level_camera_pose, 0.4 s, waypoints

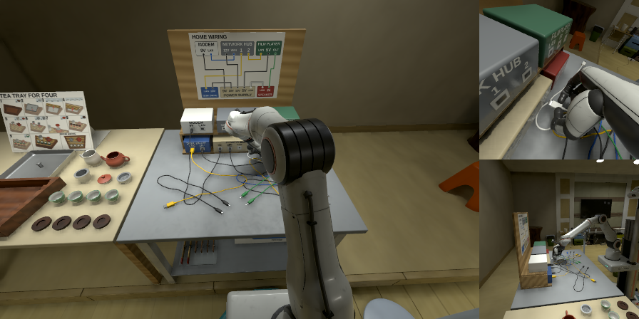R 100 617 732, -9 94 32, 99 5 14, 2, tips 24 51 154, 25 84 157, 9 64 89, -14 62 79, -31 60 72. Base. Head -2 42. Camera 651, 0 67 74, 100 0 0
R525654433491594532599505514002t500500500i500500500m500500500r500500500l500500500 B500500500 E500500

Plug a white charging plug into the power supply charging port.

R525654435492594535600505508000t501505498i501494497l501499501
